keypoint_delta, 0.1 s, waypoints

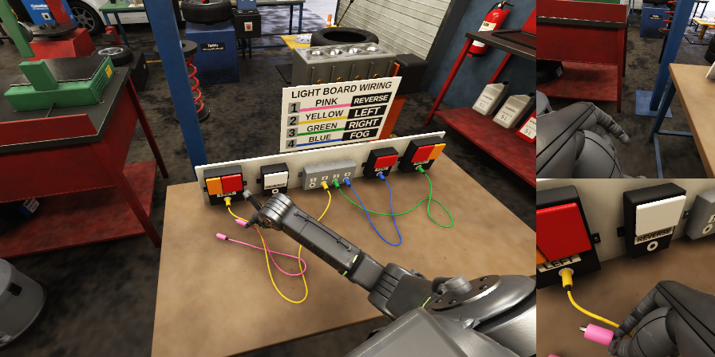R -55 628 438, -65 76 -2, 44 39 81, 0, tips 12 28 105, 14 42 105, 6 36 57, -8 34 51, -18 34 46. L -471 523 91, 61 76 20, 56 -24 -80, 26, tips 12 -12 104, 13 -66 106, 5 -36 62, -8 -34 55, -18 -33 50. Base. Head -27 45. Camera 694, 0 70 71, 100 0 0

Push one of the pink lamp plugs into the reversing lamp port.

R614515533468464543476476525t501511497i501493498m500500500r500499501l500500500 L500500500502500495497502502t500500500i500499500m500500500r500500500l499500499 B500500500 E502500
